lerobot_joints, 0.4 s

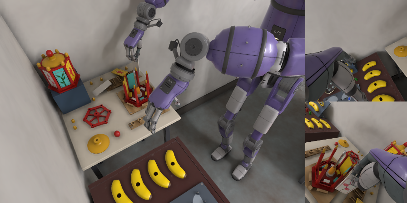R joints 75 88 -95 96 88 -19 -3, 422 -451 977, 11 2 -99, 98 18 11, 0, tips 15 39 124, 24 54 125, 6 54 125, -10 43 56. L joints 97 13 -89 69 -123 71 -118, 605 -7 1113, 0 0 -100, -100 0 0, 96, tips 15 12 123, 21 -106 124, 4 -106 125, -13 -107 122. Torso joints 537. Base. Camera 846 323 1632, -36 -56 -75, -79 61 -8
{"right_j1.pos": 75.4, "right_j2.pos": 87.7, "right_j3.pos": -95.0, "right_j4.pos": 96.2, "right_j5.pos": 87.8, "right_j6.pos": -19.4, "right_j7.pos": -2.6, "right_grip.pos": 0, "right_thumb_x.pos": 15.0, "right_thumb_y.pos": 38.8, "right_thumb_z.pos": 123.9, "right_index_x.pos": 23.7, "right_index_y.pos": 53.6, "right_index_z.pos": 125.2, "right_middle_x.pos": 6.2, "right_middle_y.pos": 54.5, "right_middle_z.pos": 124.8, "right_ring_x.pos": -9.9, "right_ring_y.pos": 42.7, "right_ring_z.pos": 55.7, "left_j1.pos": 97.0, "left_j2.pos": 12.6, "left_j3.pos": -88.9, "left_j4.pos": 69.1, "left_j5.pos": -123.1, "left_j6.pos": 71.2, "left_j7.pos": -118.1, "left_grip.pos": 100, "left_thumb_x.pos": 15.1, "left_thumb_y.pos": 12.0, "left_thumb_z.pos": 123.1, "left_index_x.pos": 21.1, "left_index_y.pos": -105.7, "left_index_z.pos": 124.2, "left_middle_x.pos": 4.0, "left_middle_y.pos": -106.2, "left_middle_z.pos": 125.3, "left_ring_x.pos": -12.6, "left_ring_y.pos": -106.9, "left_ring_z.pos": 121.5, "t1.pos": 537.2, "forward.pos": 0.0, "left.pos": 0.0, "turn_left.pos": 0.0}

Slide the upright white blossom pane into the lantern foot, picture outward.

{"right_j1.pos": 75.0, "right_j2.pos": 82.5, "right_j3.pos": -100.9, "right_j4.pos": 94.8, "right_j5.pos": 110.7, "right_j6.pos": -14.4, "right_j7.pos": -32.0, "right_grip.pos": 0, "right_thumb_x.pos": 16.0, "right_thumb_y.pos": 40.3, "right_thumb_z.pos": 122.8, "right_index_x.pos": 22.7, "right_index_y.pos": 50.6, "right_index_z.pos": 124.2, "right_middle_x.pos": 6.3, "right_middle_y.pos": 53.7, "right_middle_z.pos": 123.9, "right_ring_x.pos": -9.9, "right_ring_y.pos": 42.0, "right_ring_z.pos": 58.9, "left_j1.pos": 96.7, "left_j2.pos": 12.4, "left_j3.pos": -89.0, "left_j4.pos": 68.8, "left_j5.pos": -123.1, "left_j6.pos": 70.9, "left_j7.pos": -118.2, "left_grip.pos": 100, "left_thumb_x.pos": 15.0, "left_thumb_y.pos": 12.0, "left_thumb_z.pos": 123.1, "left_index_x.pos": 21.1, "left_index_y.pos": -105.7, "left_index_z.pos": 124.2, "left_middle_x.pos": 3.9, "left_middle_y.pos": -106.2, "left_middle_z.pos": 125.3, "left_ring_x.pos": -12.6, "left_ring_y.pos": -106.9, "left_ring_z.pos": 121.5, "t1.pos": 538.2, "forward.pos": 0.1, "left.pos": -0.1, "turn_left.pos": 0.0}
